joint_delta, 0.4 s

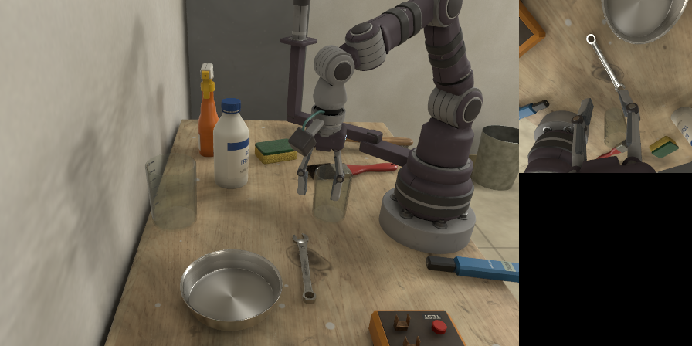R joints 18 26 8 92 18 65 -55, 258 -81 161, -7 -5 -100, 48 -88 1, 37. Camera 737 231 488, -65 -59 -48, -68 73 3

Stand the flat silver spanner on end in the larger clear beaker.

R356769433348531435429500
